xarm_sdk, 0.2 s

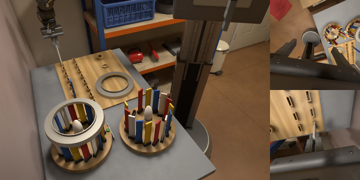R -2 -831 152, 0 0 -100, 58 -81 0, 5. L 458 -2 546, 0 0 -100, 0 -100 0, 110. Base. Camera 954 -222 759, -72 -10 -68, -14 99 0
right.set_servo_cartesian([-2.1, -830.9, 151.8, 179.7, 0.1, 35.5])
right.set_gripper_position(39)
left.set_servo_cartesian([457.5, -1.6, 545.7, -179.9, 0.0, 0.1])
left.set_gripper_position(850)
base.move(0.0, 0.0, 0.0)

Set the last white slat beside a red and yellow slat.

right.set_servo_cartesian([2.1, -823.0, 183.1, 179.8, 0.1, 34.7])
right.set_gripper_position(0)
left.set_servo_cartesian([457.3, -1.2, 545.9, -179.9, 0.0, 0.1])
